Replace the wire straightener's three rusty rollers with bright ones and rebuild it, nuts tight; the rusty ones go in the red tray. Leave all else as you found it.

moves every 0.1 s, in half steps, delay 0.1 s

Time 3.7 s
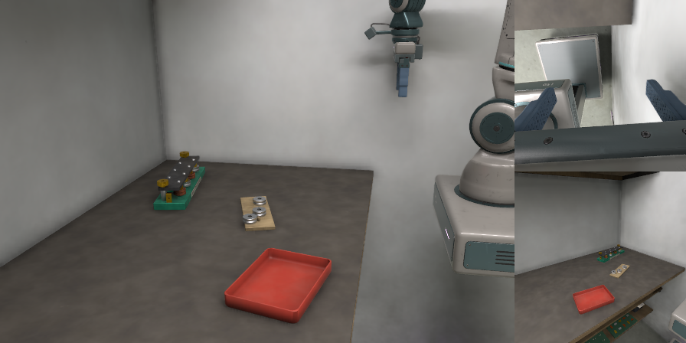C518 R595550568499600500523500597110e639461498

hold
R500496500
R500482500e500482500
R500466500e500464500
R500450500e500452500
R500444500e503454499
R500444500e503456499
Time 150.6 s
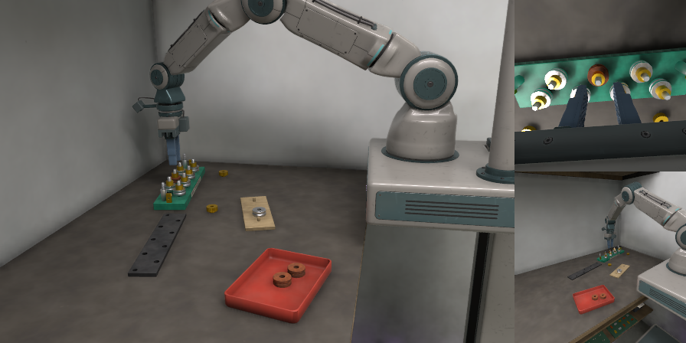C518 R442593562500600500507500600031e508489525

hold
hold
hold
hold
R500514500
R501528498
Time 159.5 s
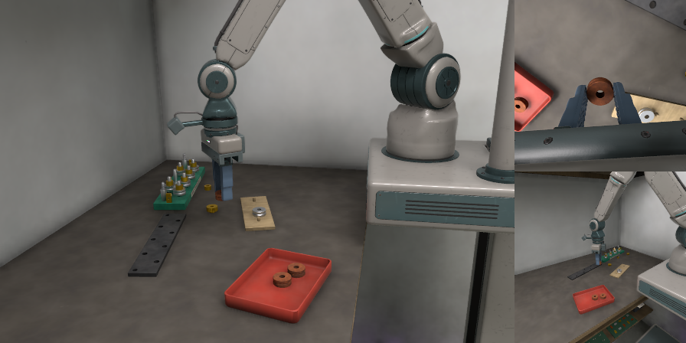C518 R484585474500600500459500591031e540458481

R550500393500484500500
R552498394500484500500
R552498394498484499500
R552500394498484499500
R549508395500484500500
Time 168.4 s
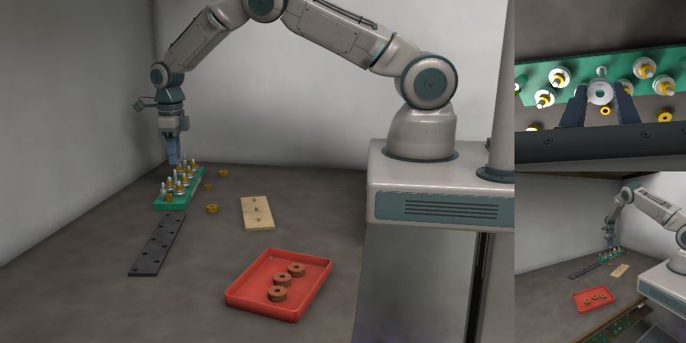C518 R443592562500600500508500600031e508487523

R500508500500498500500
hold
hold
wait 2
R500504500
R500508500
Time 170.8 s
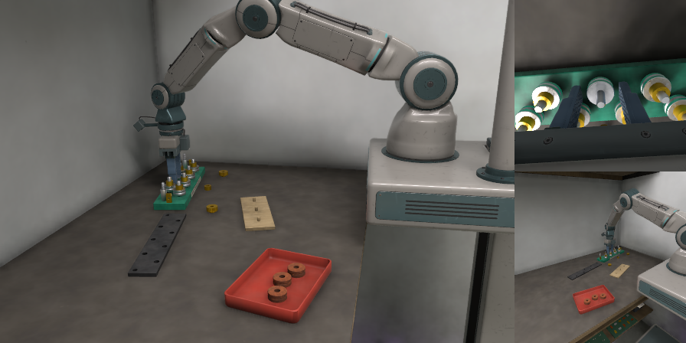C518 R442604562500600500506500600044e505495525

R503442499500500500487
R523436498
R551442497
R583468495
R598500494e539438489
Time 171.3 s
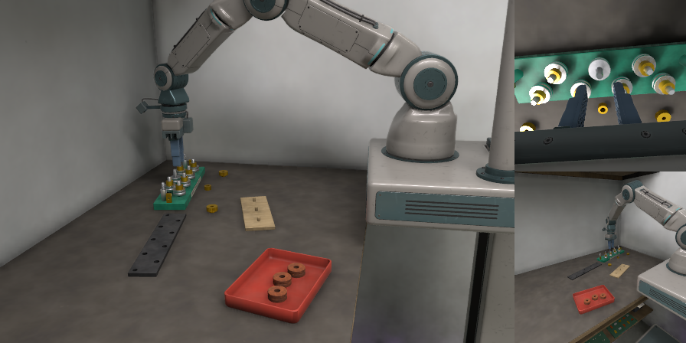C518 R447591562500600500506500600031e510484524

R584544493e517474497
R556572495e494508508
R528576498e482528513
R511554501
R502528501
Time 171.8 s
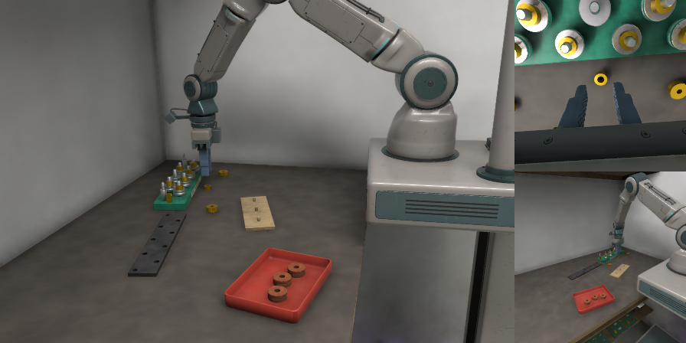C518 R464601561500600500506500600031e514479524

hold
hold
hold
R500510500
R500522500
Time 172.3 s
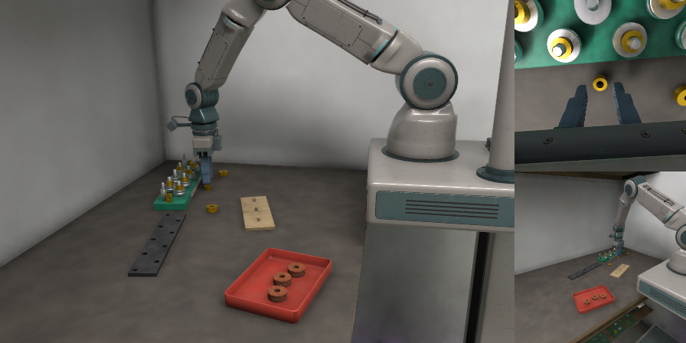C518 R465605561500600500506500600031e512481525

R500530500
R498526499
R500516500
hold
hold
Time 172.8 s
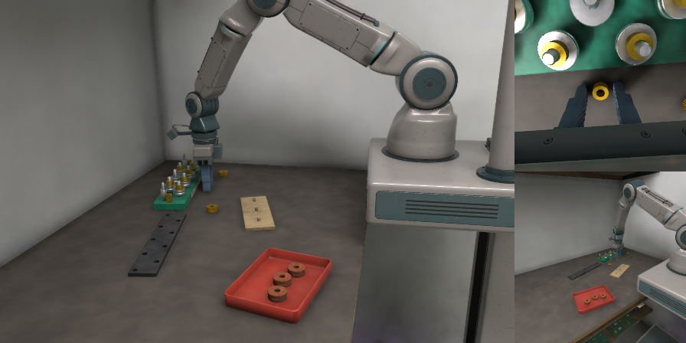C518 R464610561500600500506500600031e510485526

R500500500500500500481
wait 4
R500500500500500500494
hold
hold
R500484500
R500462500
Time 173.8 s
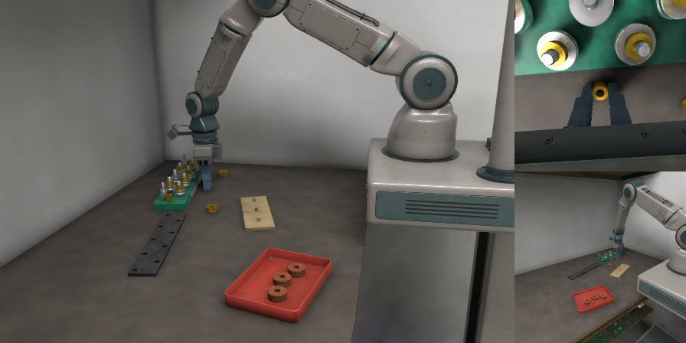C518 R464610561500600500506500600018e510485526

R496428500
R489408499
R463410502
R435432505
R409470507
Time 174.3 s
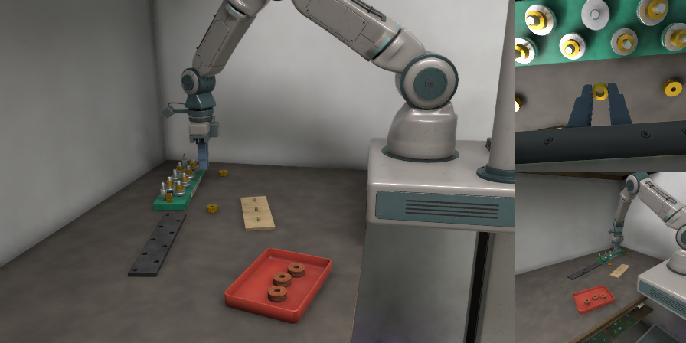C518 R461593561500600500506500600018e515476523

R402502506
R428524504
R461530502
R487522500
hold
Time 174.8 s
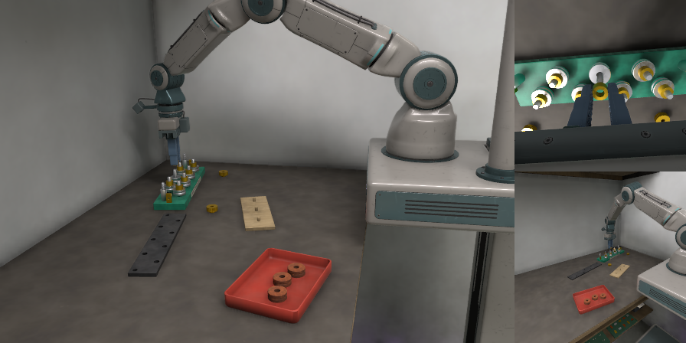C518 R443593562501600500506500600018e508489525

hold
hold
hold
R501502503
R501506503e496506495
R501512503
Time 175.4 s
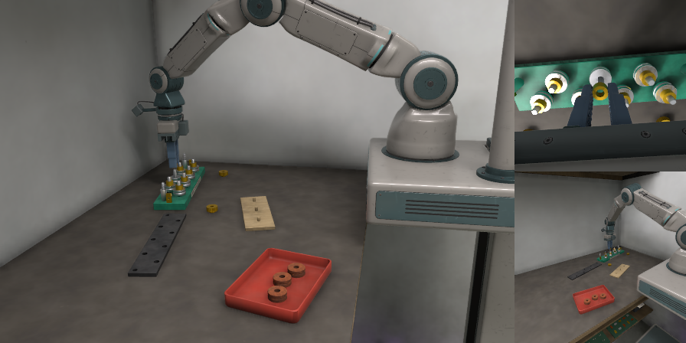C518 R442594562500600500506500600018e508490525

R500518500
R499528497
R500536500
R500526500
hold
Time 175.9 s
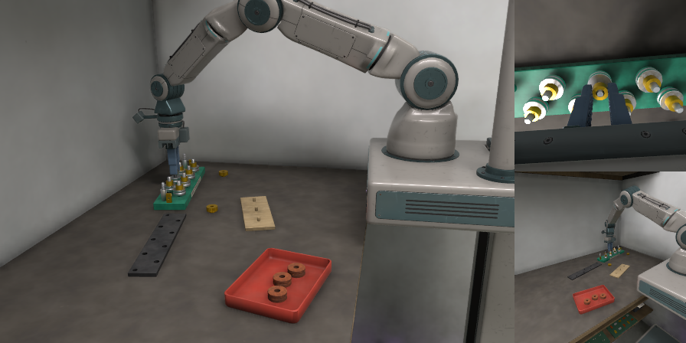C518 R442600562500600500506500600018e506493525

hold
hold
R500500500
R500500500500500500513
hold
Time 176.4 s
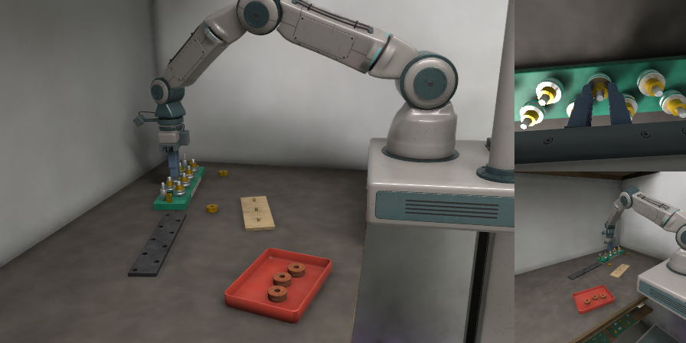C518 R442601562500600500506500600018e506494525

hold
hold
R500488500
R500466500
R501444494500492500538
R503434486500478500500
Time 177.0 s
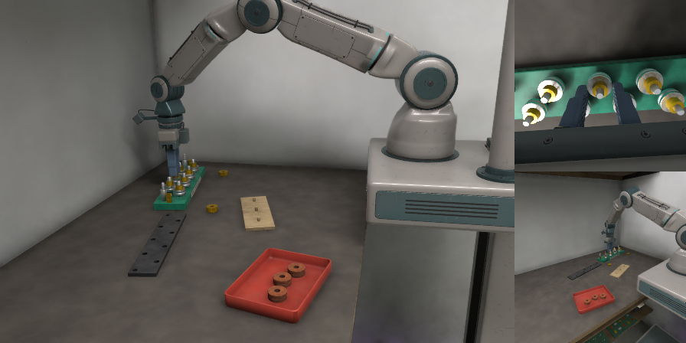C518 R442599562500600500506500600031e506492525

R504442466500466500500
R505460446500462500500
R504478426500460500500
R506492413500460500500
R507498407500460500500
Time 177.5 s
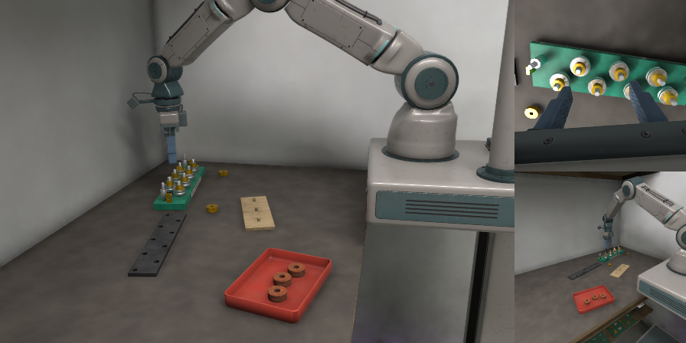C518 R443586552500600500479500598069e511482520

R508500405498462499500
R506500404498462499500e509484455
R506500404500462500500
R506500404500460500500
R508500405500460500500
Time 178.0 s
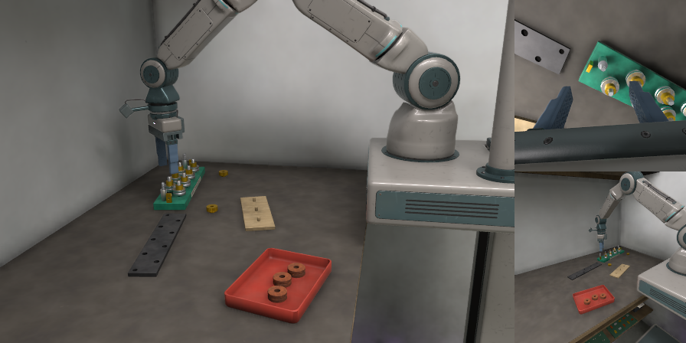C518 R445586528500600500447500585069e514476509

R507500407501460498500
R508500405500462500500
R506500404500462500500
R508500405500460500500
R507500407500460500500
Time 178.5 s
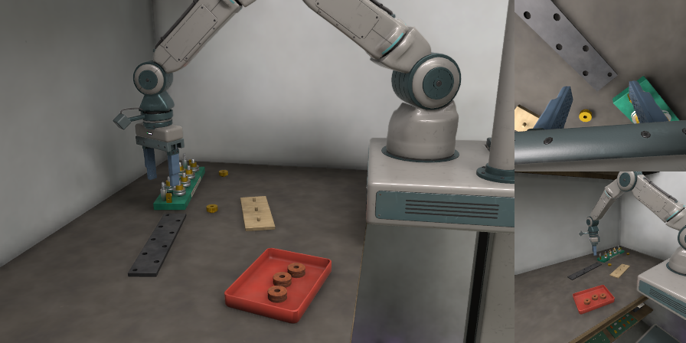C518 R446586504500600500422500562069e516474500

R506504409498460499500
R506516422498462499500
R505532437500462500500
R504552457500462500500
R501568476500462500500
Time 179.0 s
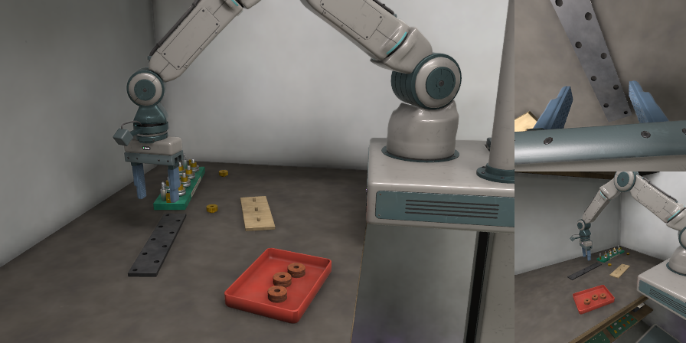C518 R448589483500600500405500531069e516476493

R499570493500468500500
R500554500500476500500e481532497
R500532500500486500500
hold
R500502500
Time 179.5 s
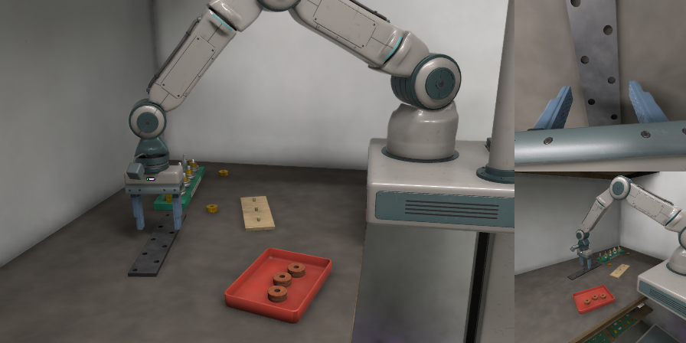C518 R448604480500600500400500507069e511484492

hold
hold
R500512500
R500526500
R500534500
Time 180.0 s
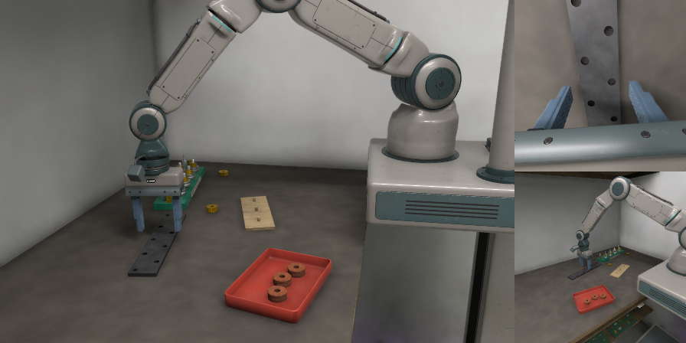C518 R448604480500600500400500507069e510485492

R500532500
R500520500
hold
R500500500
R502500501500498500460
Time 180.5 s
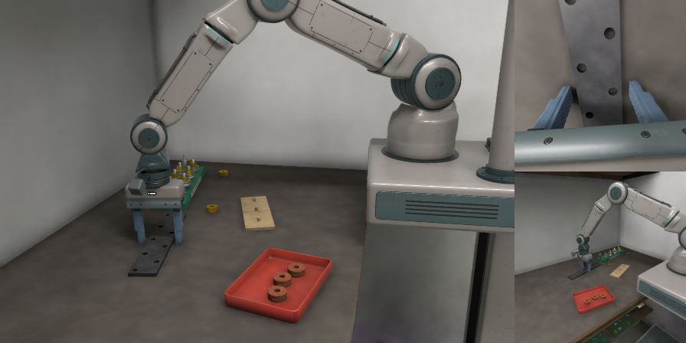C518 R448611480500600500400500507069e508489492

R502500501500498500460
R500500500500500500460
R500500500500500500490
R500500500500500500490
R500500500500500500490
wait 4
R502484501
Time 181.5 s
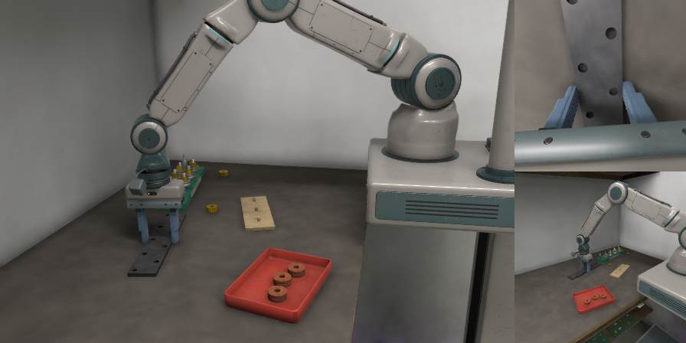C518 R448611480500600500400500506053e508489492

R502464501
R501430503
R502406510
R504408536
R511430566
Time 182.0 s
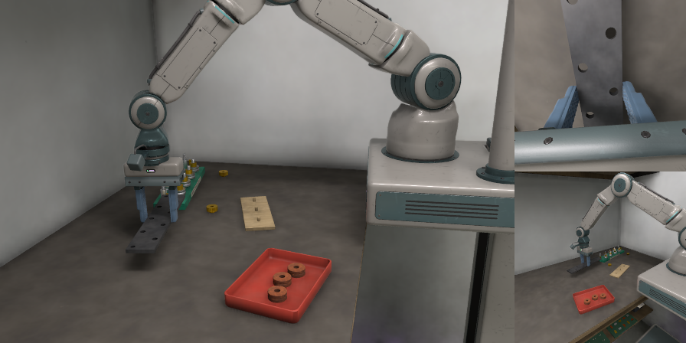C518 R448596481500600500400500506053e513481493

R515462595
R517484607
R521498614e509482556
R521500614e509486554
R519498613e509488556
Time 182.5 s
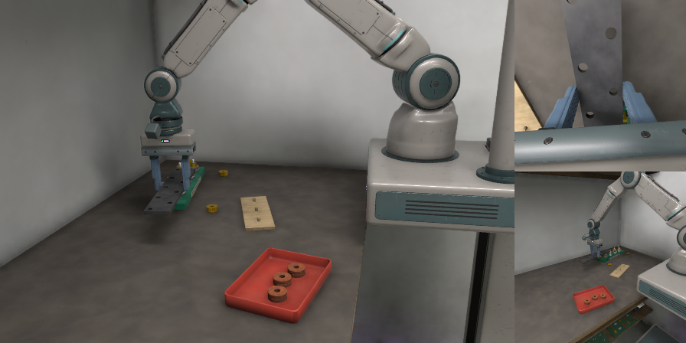C518 R453590506500600500400500506053e518472506

R519498613e508492560
R521498614e509494561
R521500614e510498559
R519498613e510502559
R519498613e510504559
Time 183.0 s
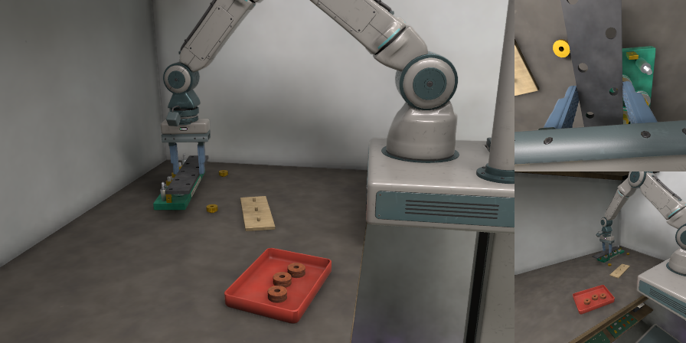C518 R458590534500600500400500506053e520470521

R518498610e509504558
R519498604e509506554
R514498579
R509500552
R503498524
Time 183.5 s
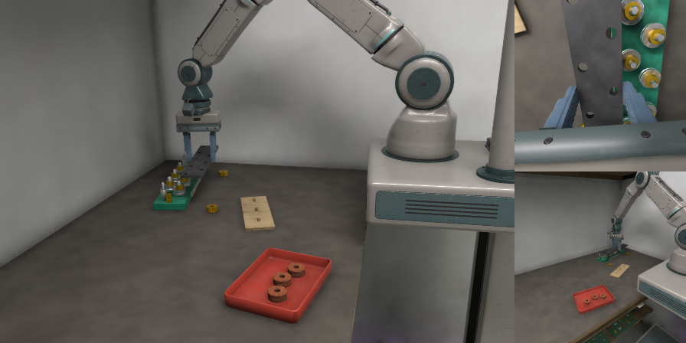C518 R462590559500600500400500506053e523471535

hold
hold
hold
hold
R486498502
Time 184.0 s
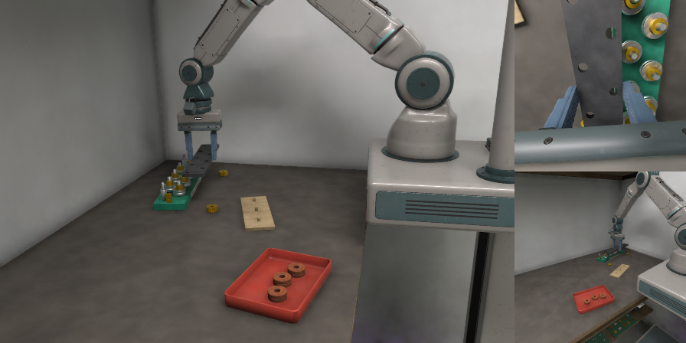C518 R462590561500600500400500506053e523472537

R465498502
R436500503
R421504505
R436514503
R462520503
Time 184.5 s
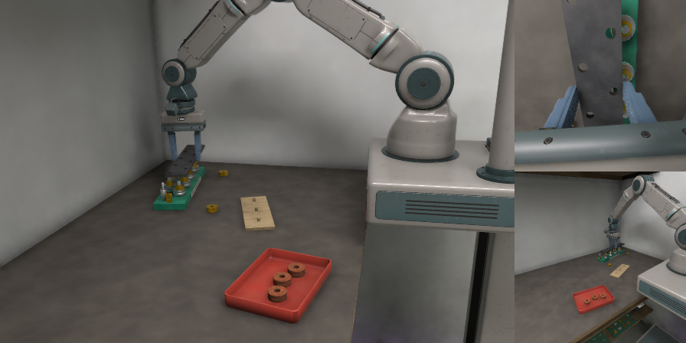C518 R449590562500600500400500506053e518479537

R487514500
R496504500
hold
hold
hold
R502500501
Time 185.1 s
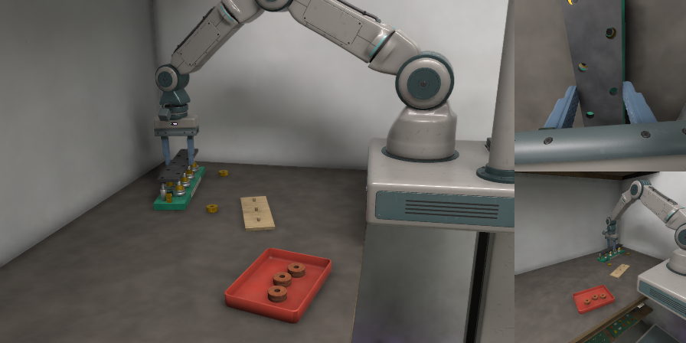C518 R446593562500600500400500506053e514484538

R502502501500502500500
R502506501
R500510500
R500512500
R501512498
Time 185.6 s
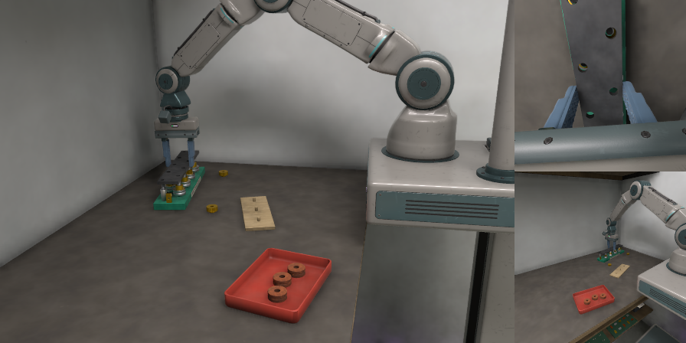C518 R446595562500600500400500507053e514484538

R500510500
R500510500
R500510500
R500510500
R500506500
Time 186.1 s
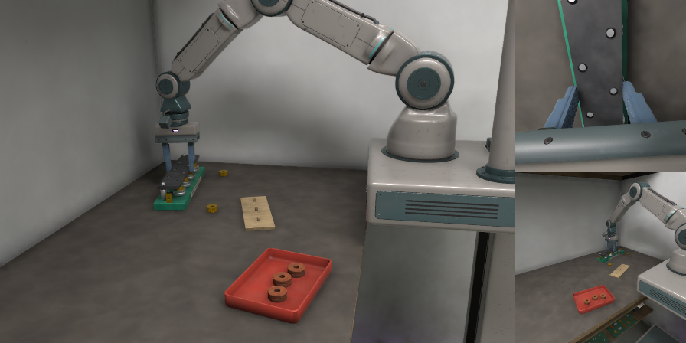C518 R446598562500600500400500507053e513486538

hold
hold
R500500500500500500515
hold
hold
hold
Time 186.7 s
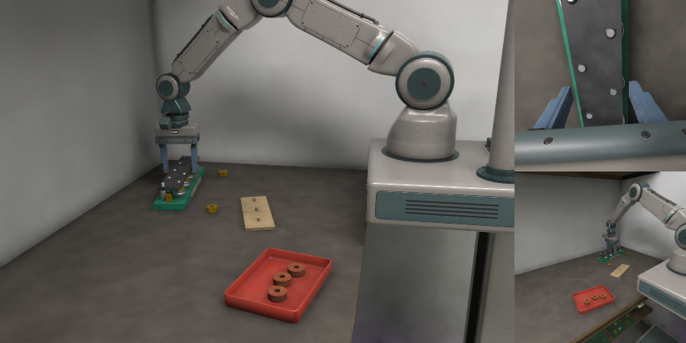C518 R446599562500600500400500507068e513487538

R502494501
R502482501
R508466506500494500472
R518452518500484500500
R535452538498476499500
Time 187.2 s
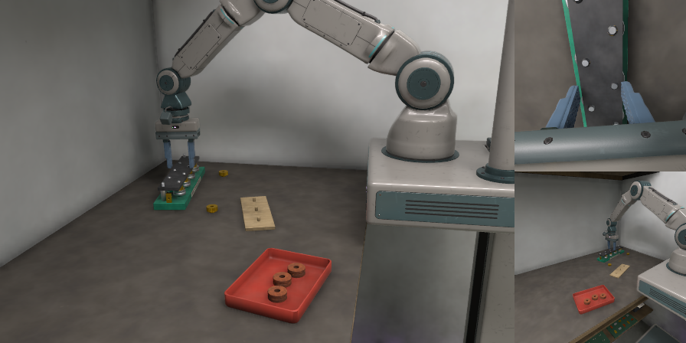C518 R447594563500600500400500504040e514485538

R555466559498474499500
R568484573500472500500
R571494577500474500500e540476541
R570506574500472500500
R566522569500470500500
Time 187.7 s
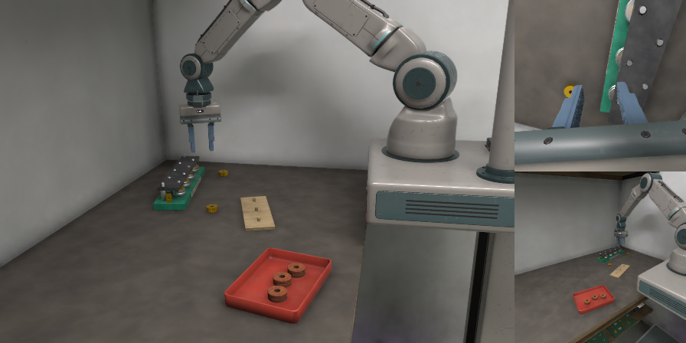C518 R462588579500600500402500481040e524476547

R556544558500470500500
R536566539501472498500
R518572518501476498500
R505556507500484500500
R501530503500492500500
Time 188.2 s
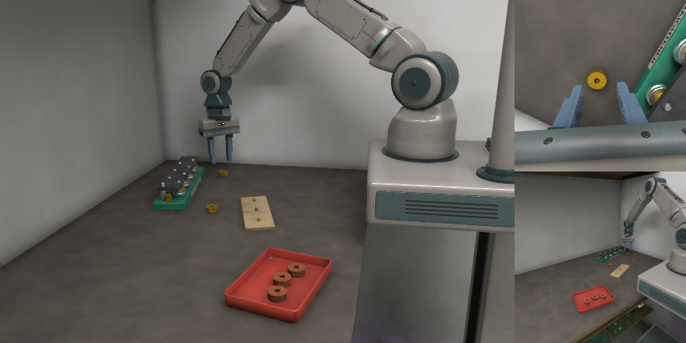C518 R472601589500600500409500458040e528481558

R500512500
R499502497500498500500
hold
hold
R504510502
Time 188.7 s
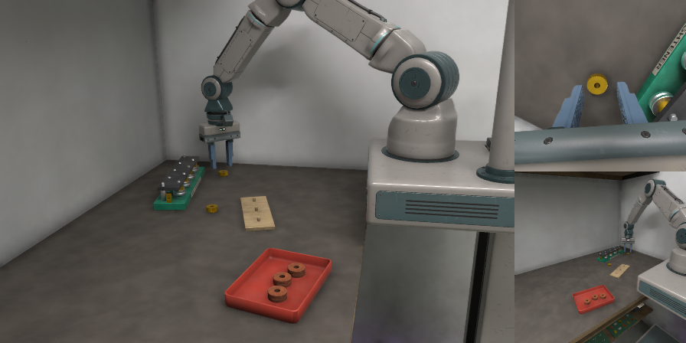C518 R472604589500600500410500456040e527483559

R507522504
R507530504
R501530503
R499518502
R500508500
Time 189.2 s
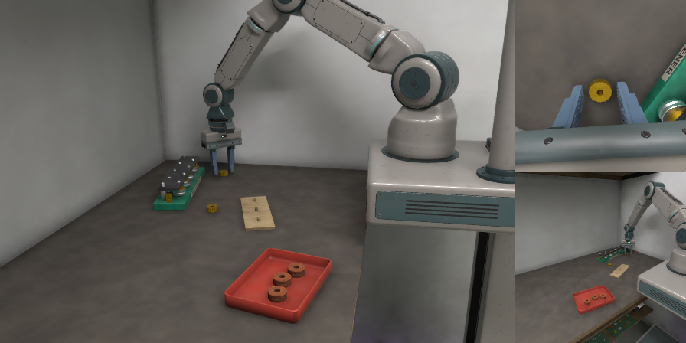C518 R473610590500600500410500456040e526486561

hold
R500500500500500500460
hold
hold
hold
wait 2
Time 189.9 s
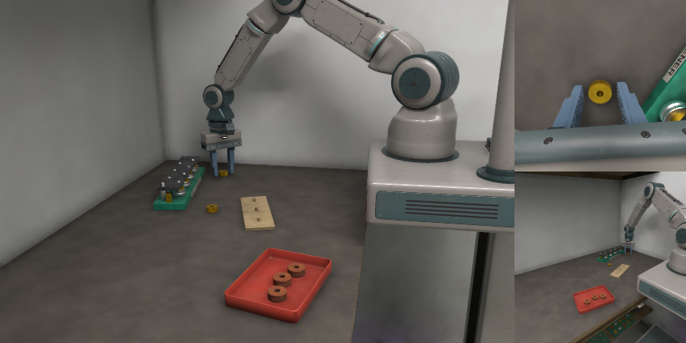C518 R473610590500600500410500456028e526487561

hold
hold
R500480500500496500500
R500456500500492500500
R493422501500484500500
R480402503500476500500
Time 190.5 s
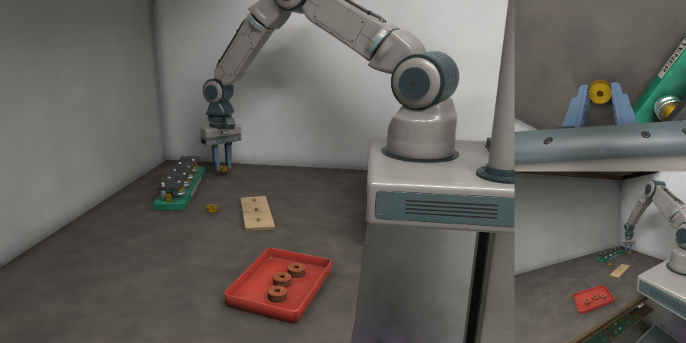C518 R473604590500600500412500452026e527484560

R446412509500472500500e504484488
R414440515500470500500e473526495
R388476517498472499500
R386498521500474500500
R414516515500480500500
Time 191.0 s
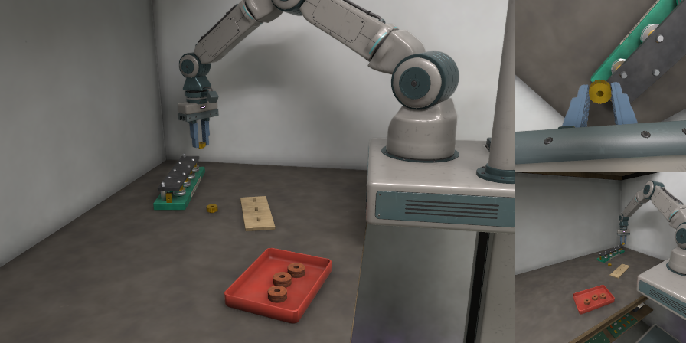C518 R454589593501600499426500433026e525485559

R446520509502484501500
R476514503
hold
R499500502
hold
hold
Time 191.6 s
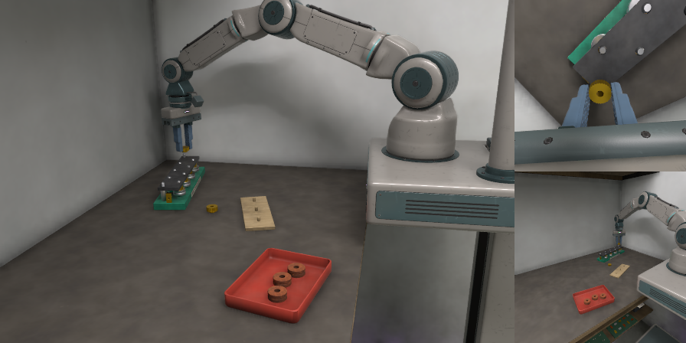C518 R444592595500600500433500426026e518499560

hold
R496504500
R494506499
R494510499
R498510499
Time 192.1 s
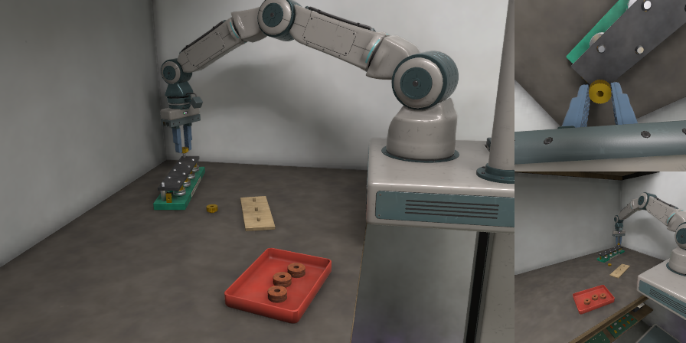C518 R444593595500600500433500426026e517500560

R500512500
R499512502
hold
hold
R499504502500546500500
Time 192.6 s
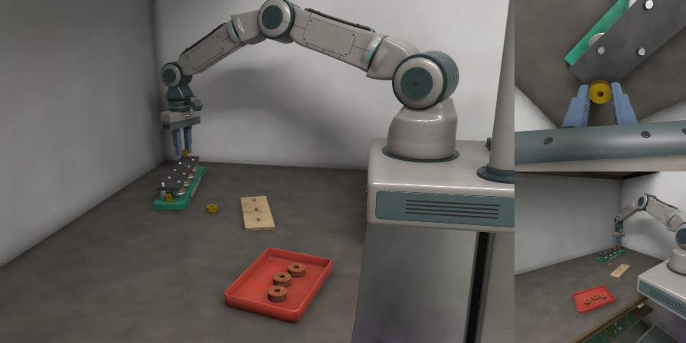C518 R444595595500600500433500426026e517501560

R500504500500592500500
R500504500502618501500
R498504499502620501500
R498504499502622501500
R498504499502622501500
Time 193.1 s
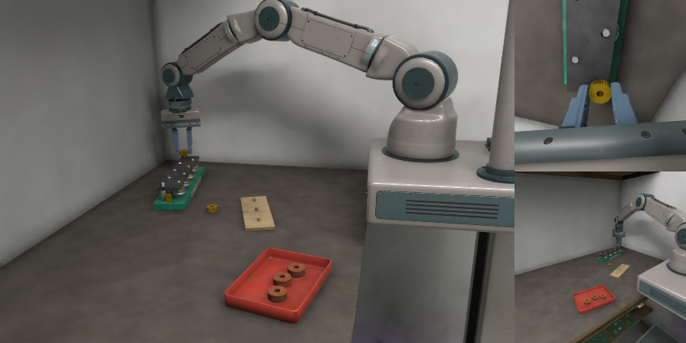C518 R444595595500600500400500498026e515501557

R498504499502622501500
R498504499502620501500
R497504501502620501500
R497504501502622501500
R497504501502622501500e482506469
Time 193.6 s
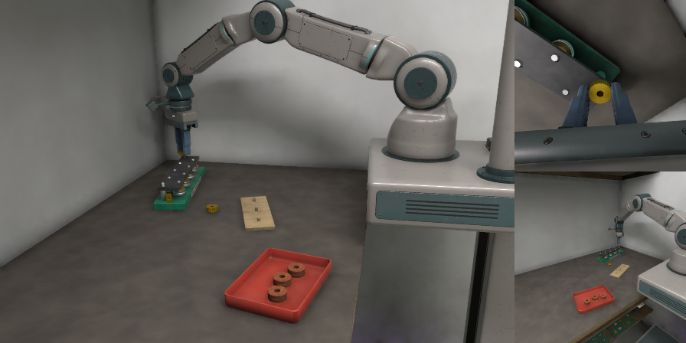C518 R444595595500600499448501586026e512501552

R497504501502622501500
R497504501503622499500
R497504501503622499500
R497504501503620499500
R497504501503620499500
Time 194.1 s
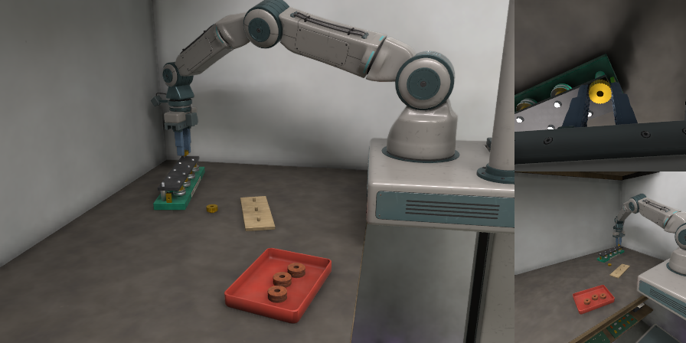C518 R444595594500600499549501587026e509502546

R497504501503622499500
R497504501503622499500
R499504502503622499500
R499504502503620499500
R499504502503620499500
